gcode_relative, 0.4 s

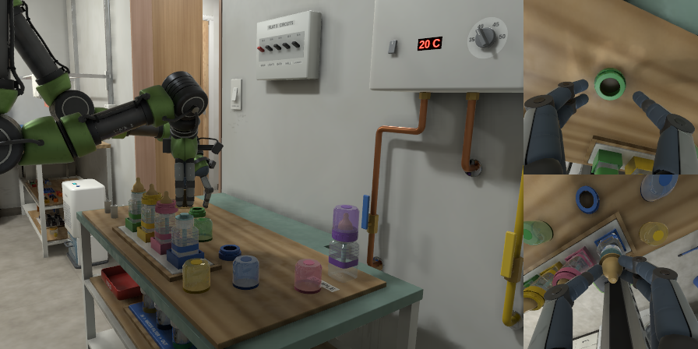R 401 -200 176, -1 -1 -100, -40 -92 1, 21, tips 0 -19 145, 12 19 147, -12 20 146. L 614 163 62, 0 0 -100, 24 -97 0, 63, tips 0 40 145, 12 -39 146, -12 -39 147. Base. Camera 11 -1039 400, 57 80 -18, 81 -58 2

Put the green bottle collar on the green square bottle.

T1 G91 G1 X0.6 Y0.2 Z-15.6 A0.6 B0.3 C-0.1 S6.7
T2 G91 G1 X0.7 Y0.3 Z-21.3 A0.0 B0.0 C0.0 S61.9
T2 M100 (thumb) 0.0 -2.1 0.0
T2 M100 (index) 0.0 2.2 0.0
T2 M100 (middle) 0.0 2.2 0.0
